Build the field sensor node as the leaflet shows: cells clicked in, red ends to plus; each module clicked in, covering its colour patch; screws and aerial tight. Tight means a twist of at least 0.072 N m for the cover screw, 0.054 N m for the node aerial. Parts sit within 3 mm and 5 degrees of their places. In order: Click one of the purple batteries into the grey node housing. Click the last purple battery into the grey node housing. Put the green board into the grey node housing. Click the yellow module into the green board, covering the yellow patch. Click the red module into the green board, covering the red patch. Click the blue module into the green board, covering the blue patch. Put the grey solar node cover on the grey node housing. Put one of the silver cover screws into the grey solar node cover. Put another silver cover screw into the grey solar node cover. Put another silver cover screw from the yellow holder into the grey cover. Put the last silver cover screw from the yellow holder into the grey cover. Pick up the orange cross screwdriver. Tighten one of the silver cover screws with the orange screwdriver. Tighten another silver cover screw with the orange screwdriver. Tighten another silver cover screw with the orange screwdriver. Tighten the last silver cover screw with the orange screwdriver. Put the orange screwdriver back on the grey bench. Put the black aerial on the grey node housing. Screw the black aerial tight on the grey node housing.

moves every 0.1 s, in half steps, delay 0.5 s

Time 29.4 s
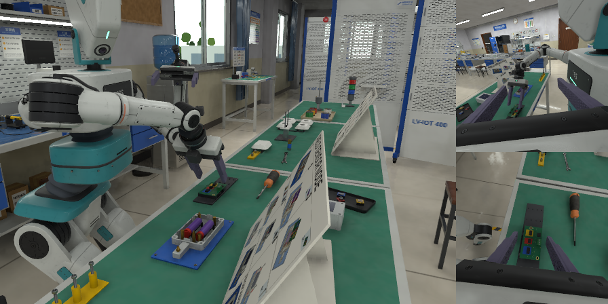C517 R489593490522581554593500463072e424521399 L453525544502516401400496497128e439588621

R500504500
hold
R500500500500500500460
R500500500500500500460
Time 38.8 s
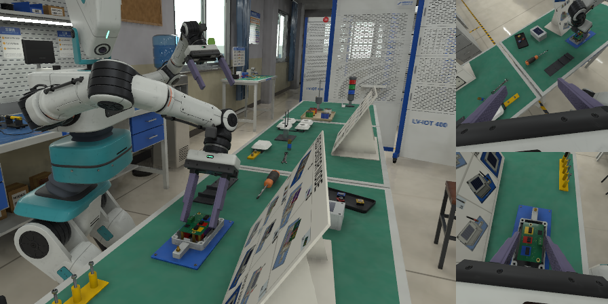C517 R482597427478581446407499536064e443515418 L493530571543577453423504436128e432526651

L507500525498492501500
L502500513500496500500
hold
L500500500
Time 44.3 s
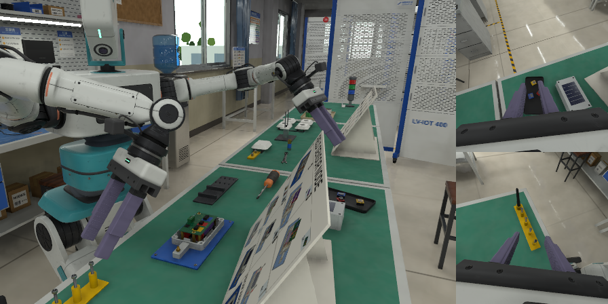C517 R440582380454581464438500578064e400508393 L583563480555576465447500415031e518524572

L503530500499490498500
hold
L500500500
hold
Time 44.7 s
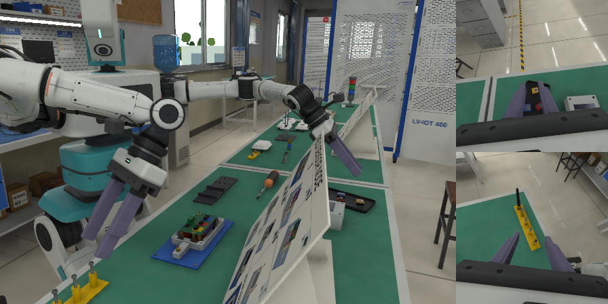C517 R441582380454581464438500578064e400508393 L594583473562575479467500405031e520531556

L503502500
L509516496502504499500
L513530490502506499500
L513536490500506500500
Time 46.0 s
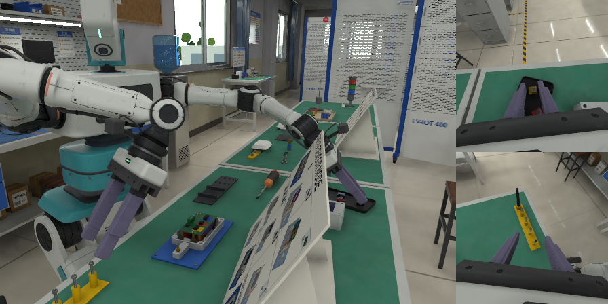C517 R440582380454581464438500578064e400508393 L598601471564574481471500404031e520540549

hold
hold
hold
hold
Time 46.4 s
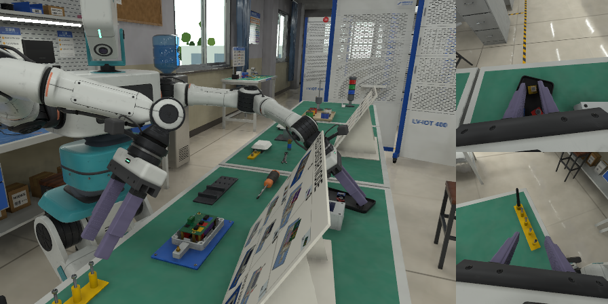C517 R440582380454581464438500578064e400508393 L598601471564574481471500404031e520540549

hold
L499480498500502500500
L494456495500506500500
Re500500500 L472434486500520500500e503464528
L448424474500532500500
L424432463501538502500
L409444453501542502500
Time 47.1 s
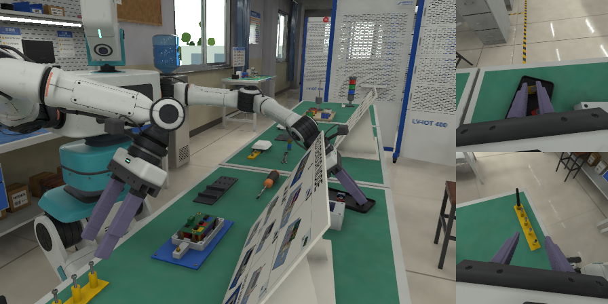C517 R440582380454581464438500578064e400508393 L598601471564574481471500404021e520540549

L401456450500542500500
L396464449501540502500
L393470448501542502500
L391476450500542503500e498484504
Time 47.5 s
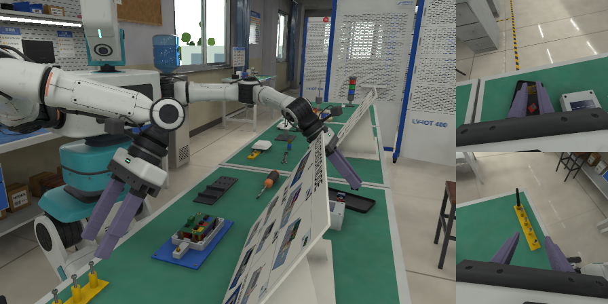C517 R440582380454581464438500578064e400508393 L590586466560574469454500411021e520533555

L390482451498542501500
L388484449500542500500
L388488449501542502500
L388492449501540502500
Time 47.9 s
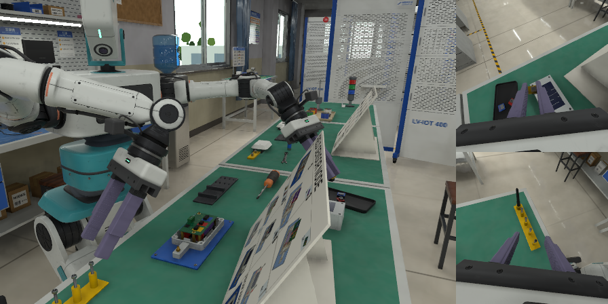C517 R440582380454581464438499578064e400508393 L568577455548574453429501430021e520530560

L387494450498540501500
L388498452498542501500
L388504452500542500500e498498461
L389510454500540500500
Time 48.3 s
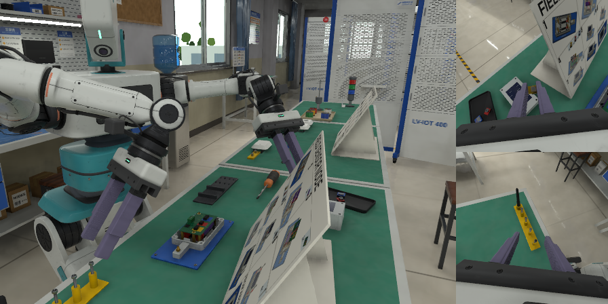C517 R440582380454581464438499578064e400508393 L543573444530574440410501456021e520527560

L389516454498540501500
L392524457500542503500
L400540461501542502500
L411554465500538500500
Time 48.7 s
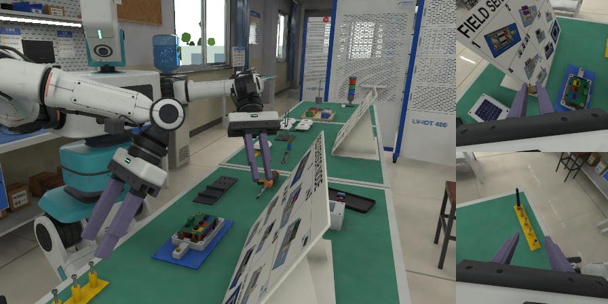C517 R440582380454581464438500578064e400508393 L518572433510574434401501486021e520528554

L441556479498528501500
L474550492498518501500
L492530499
L498510501500502500500
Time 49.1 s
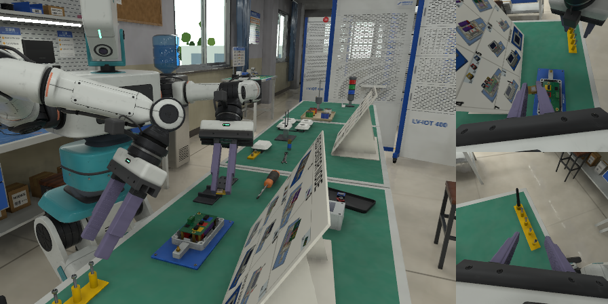C517 R440582380454581464438500578064e400508393 L493576423488575434402500518021e519530542

L501500502
hold
hold
hold
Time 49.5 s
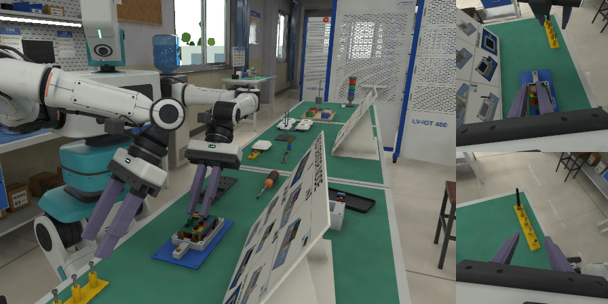C517 R441582380454581464438500578064e400508393 L482588420476574438407500536021e517538535

L502512499
L502524499499500498500
L502526499
L500522500
L500518500
L501520502
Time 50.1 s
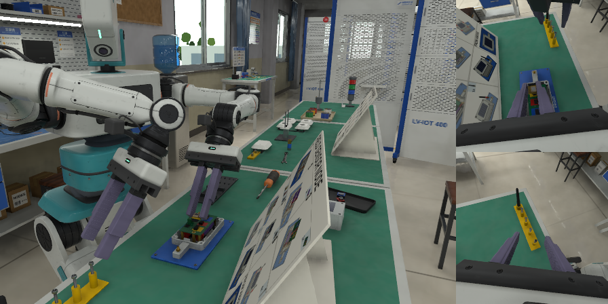C517 R440582380454581464438500578064e400508393 L482588420476574438407500537021e517539535

L501518502
hold
hold
L500506500
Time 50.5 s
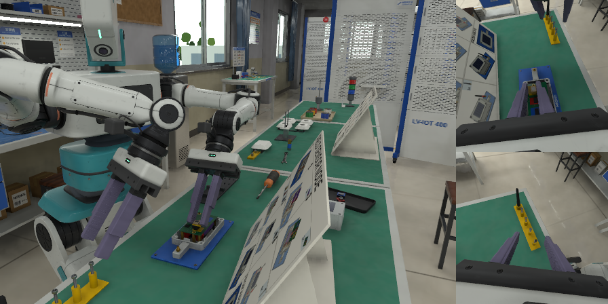C517 R440582380454581464438500578064e400508393 L483593419476574437407501537021e517542535

L500502500503500500514
L500500500503500500506
hold
hold
hold
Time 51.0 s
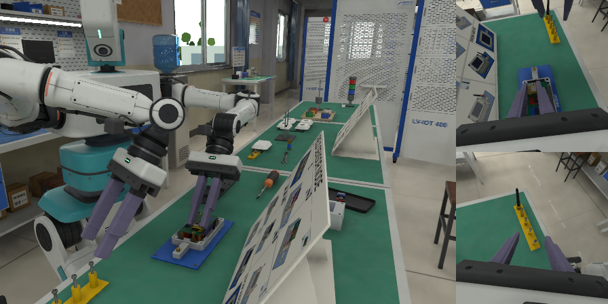C517 R440582380454581464438500578064e400508393 L483594419476573437407501537021e517542535

hold
hold
hold
L501478502500498500500
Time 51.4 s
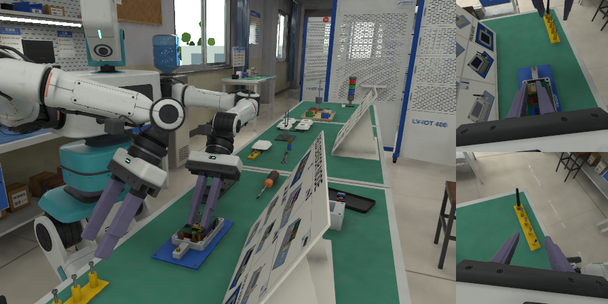C517 R440582380454581464438500578064e400508393 L483594419476574438407500537028e517542534

L508454504500492500500
L537440515502474499500e509452521
L570440529502454499500e510442540
L597450544503442500500
L610468552503438500503
L615478556503436500500
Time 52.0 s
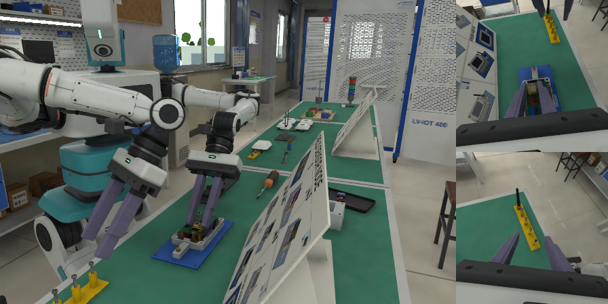C517 R441582380454581464438500578064e400508393 L483592419476574438407500536027e517541535

L616486557504436502500
L616492560504438502500e500480530
L617496562503438500496
L617500564503436500500
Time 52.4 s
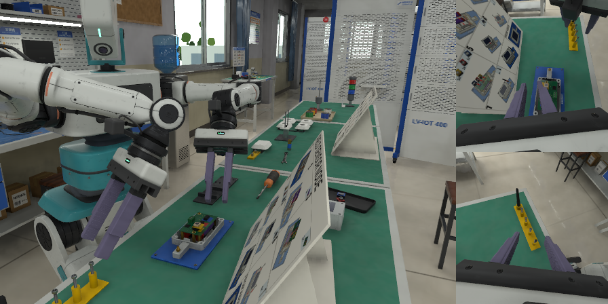C517 R440582380454581464438500578064e400508393 L497579426497575434400501506027e519530543

L614504564504436502500
L614508564504438502506
L611512564504438502500e499496488
L608518566502436503500e498496481
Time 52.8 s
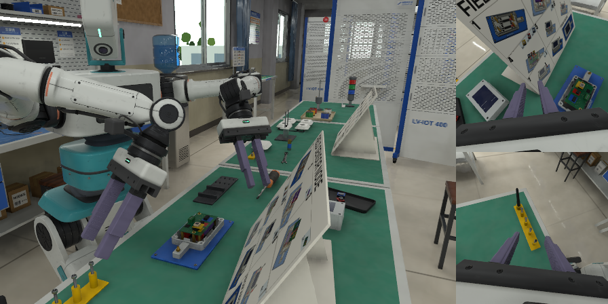C517 R440582380454581464438500578064e400508393 L523576439527577442409500458030e520526552

L607522564501436502500
L603534562501438502500
L593542560501442502500
L566548543501452502500
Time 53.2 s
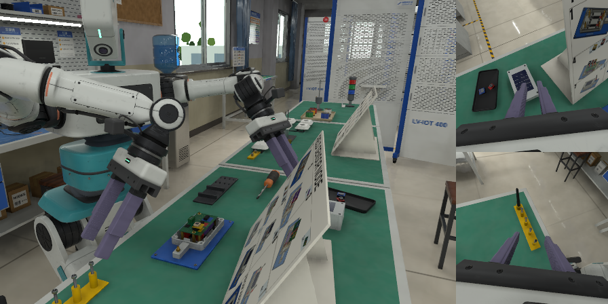C517 R440582380454581464438500578064e400508393 L548576453549578462439500421026e520525554

L537546525500466500500
L516528511500482500500
hold
L499502498
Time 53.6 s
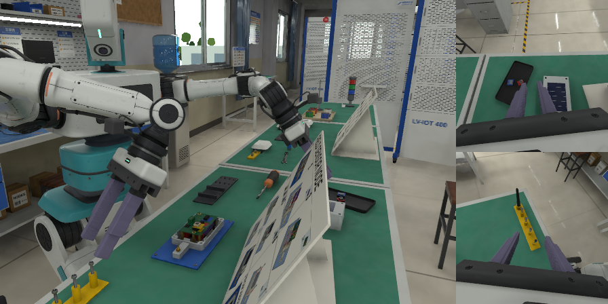C517 R440582380454581464438500578064e400508393 L573582467559580490484500401026e519527548

hold
hold
hold
L506516501501500492500
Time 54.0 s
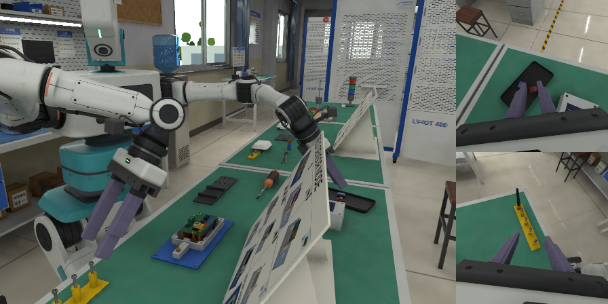C517 R441582380454581464438500578064e400508393 L583590474558581507511500401026e519531541

L511532502501502484500
L513536500502502486500
L510532500502500489500
L502530499
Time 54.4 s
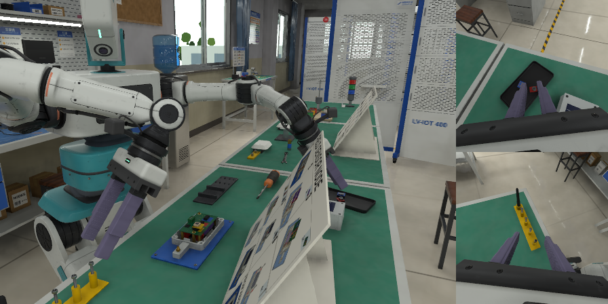C517 R440582380454581464438500578064e400508393 L583591474558581507511500401026e519531541

L500526500
L500514500
L500504500
hold
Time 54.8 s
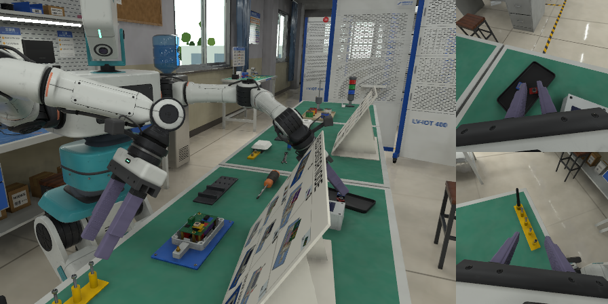C517 R441582380454581464438500578064e400508393 L585596475565576507510500401026e519534541

L500500500500500500474
hold
hold
hold
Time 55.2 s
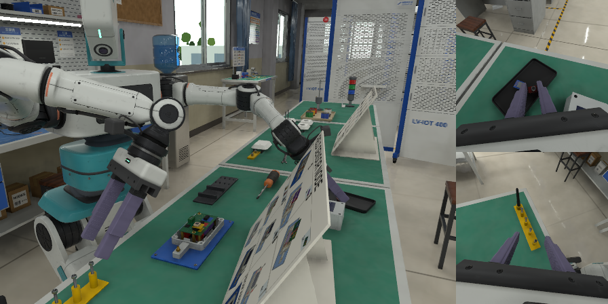C517 R441582380454581464438500578064e400508393 L585601474567574507511500401026e519537540

hold
hold
hold
hold
L499478498500504500500
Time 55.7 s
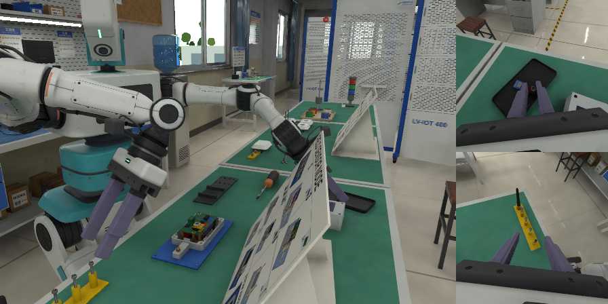C517 R440582380454581464438500578064e400508393 L585601474567574507511500401021e519537540

L491456494500512500500
L462448476500530500500
L429450456500548500500e506468551
L409460446501558502500e504470548
L399470444501562502500e501476544
L395476442501564502500
L392478441500564500500
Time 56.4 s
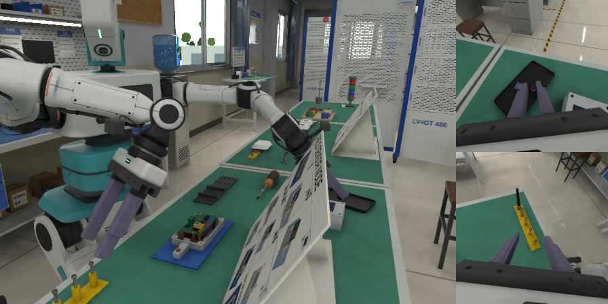C517 R440582380454581464438499578064e400508393 L584596474567574504506500400021e519535543

L390484441498562501500
L390486441500562503500
L388488442501564502500e499490506
L386490443500564500500e499490496
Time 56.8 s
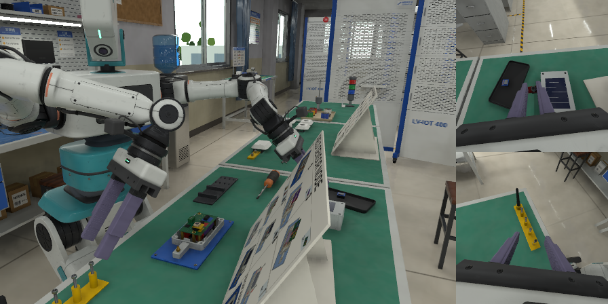C517 R440582380454581464438499578064e400508393 L565587463563574477465501406021e520528553

L385492444498564501500e499496486
L384496447500562503500
L386498449501562502500
L384502450500562500500
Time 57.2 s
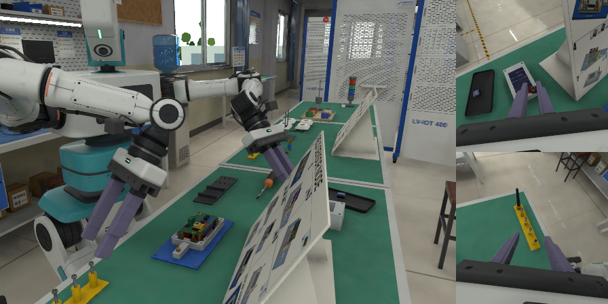C517 R440582380454581464438499578064e400508393 L541583450545574450426501433021e520528558

L385508452498562501500
L394516457498560501500
L424530470500546500500
L458536484500530500500
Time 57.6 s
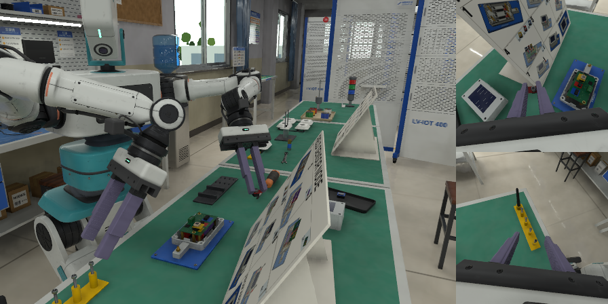C517 R440582380454581464438500578064e400508393 L516581438517574435403501475021e520526555

L482524493498514501500
hold
hold
hold
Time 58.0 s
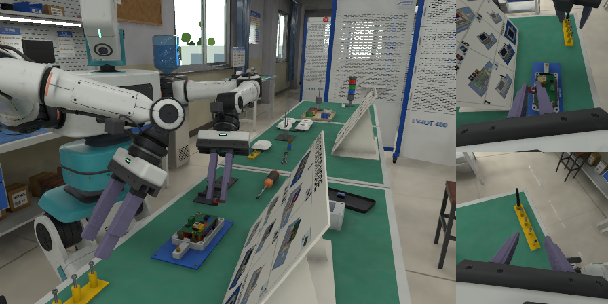C517 R440582380454581464438500578064e400508393 L491583428485574435402500522021e519530544

L502512503502504499500
L502524503
L501526502500502500500
L501522502
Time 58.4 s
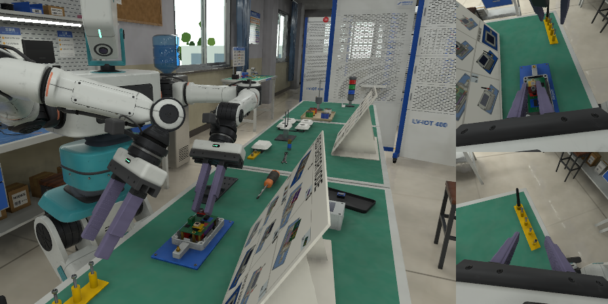C517 R440582380454581464438500578064e400508393 L485588425476574437406500535021e519534541

L503520500
L503520500
L501518502
hold
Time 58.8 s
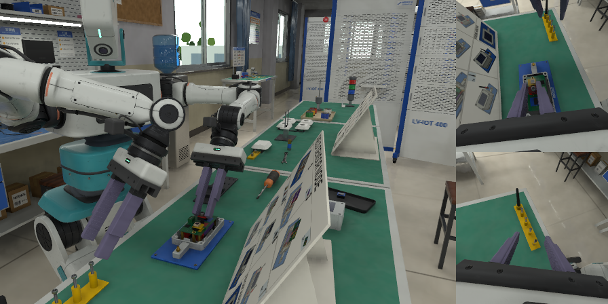C517 R440582380454581464438500578064e400508393 L485591426475574438407500537021e519536541

L501512502
hold
hold
L501506502e499494496
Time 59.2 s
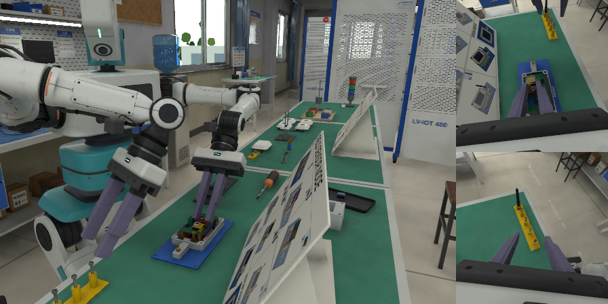C517 R440582380454581464438500578064e400508393 L485594425475573437407500537021e519538541

L501502502502500499515e499492496
L501500502502500499506e499494496
Le499498496
hold
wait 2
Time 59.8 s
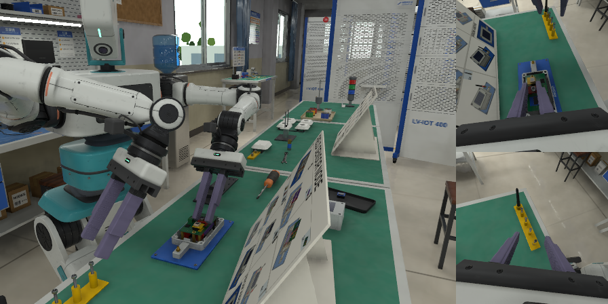C517 R440582380454581464438500578064e400508393 L485594426475574437407500537021e519538541

hold
hold
L502478499
L507456502500496500500
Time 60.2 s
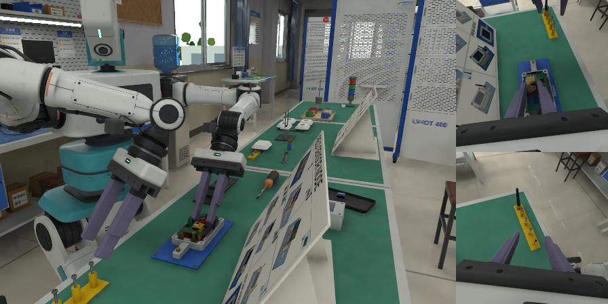C517 R440582380454581464438499578064e400508393 L485594426475574438407500537027e519537541

L539450521500480500500
L576458540502466499504
L597468552503458500500
L606480557503456500500e502474569
L610488559502456499500e499480568
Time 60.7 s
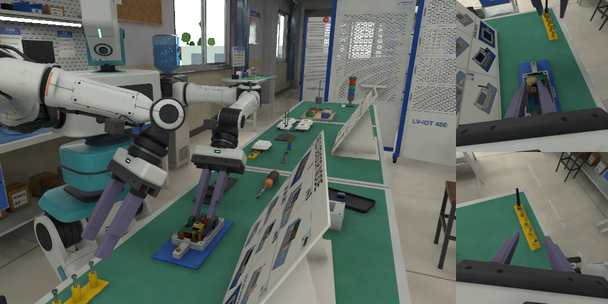C517 R441582380454581464438500578064e400508393 L486590426476574437407501537027e519536541

L612492561502454499500e497488562
L612496561503454500500e496492554
L610500562503456500500e494496542
L611502564503454500500e495500539
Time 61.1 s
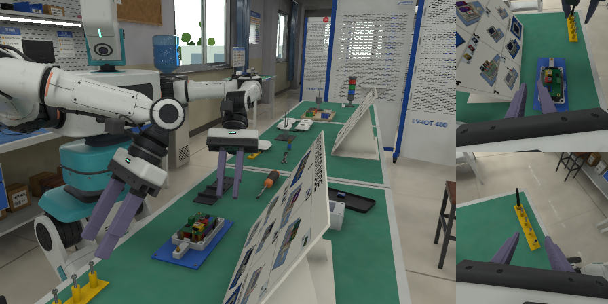C517 R440582380454581464438499578064e400508393 L503582435493575434401500511027e520530551

L611502564500454500500e494498532
L610506565502456499500
L610508565503456500500
L610510565501454502500
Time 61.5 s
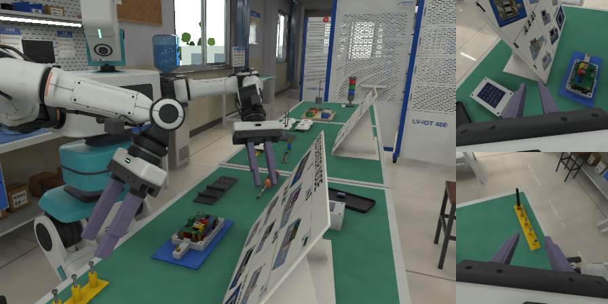C517 R440582380454581464438500578064e400508393 L528580449516576437403500476031e519526565

L608514566501454502500
L605520566502454499500
L598526563502456499500e503504490
L574534547503464500500e503504485
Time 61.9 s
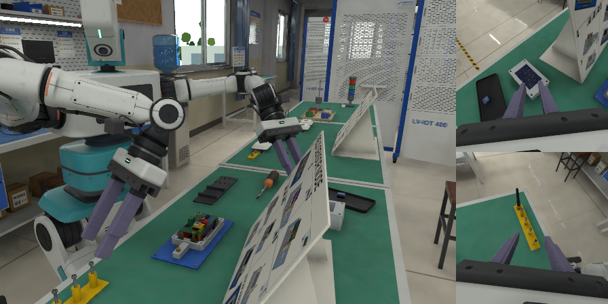C517 R440582380454581464438500578064e400508393 L553581463536576446417500445031e518526573

L547532529502474499500e503508485
L521522514
L506508505500496500500
hold
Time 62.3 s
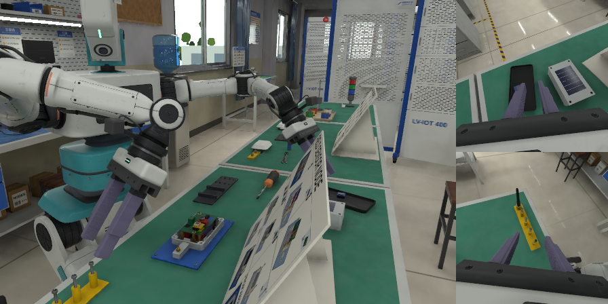C517 R440582380454581464438500578064e400508393 L576585478551577463441500419031e518529575

hold
hold
hold
L499500498500500500495
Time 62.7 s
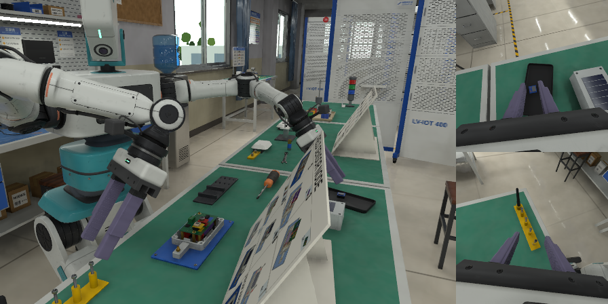C517 R440582380454581464438500578064e400508393 L586591484557577472455500411031e519530572

hold
hold
L500500500500500500505
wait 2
L504508499499500498500
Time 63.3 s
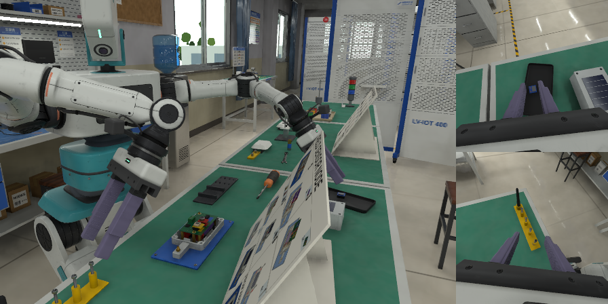C517 R440582380454581464438500578064e400508393 L585591483557578472455500411031e519530572

L512524496498496494500
L515534493497494492500
L512534493498494494500
L506530498498496497500
L502526499
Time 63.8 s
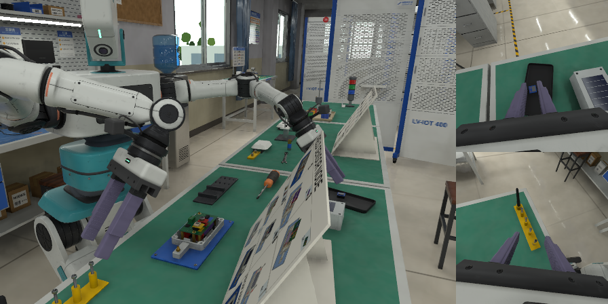C517 R440582380454581464438500578064e400508393 L586591483557577472455500411026e519530572

L501518502
L500508500
hold
hold
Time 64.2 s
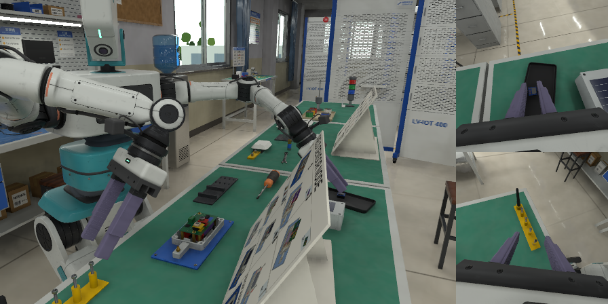C517 R440582380454581464438500578064e400508393 L588598482561574473459501409026e519533569

L500500500500500500474
hold
hold
hold
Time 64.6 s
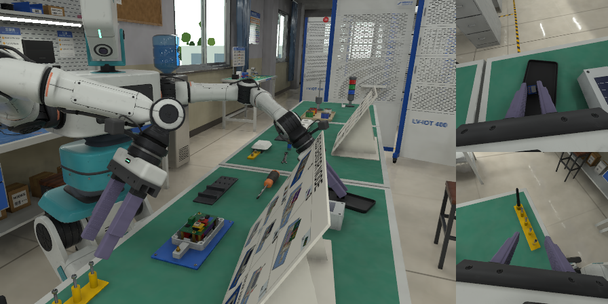C517 R440582380454581464438500578064e400508393 L588601482561574472459500409026e519535569

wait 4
L498478497500502500500
L490456493500508500500
L457448477500522500500e496474518
L424450460500538500500e493474528
L403460446500546500500e494482522
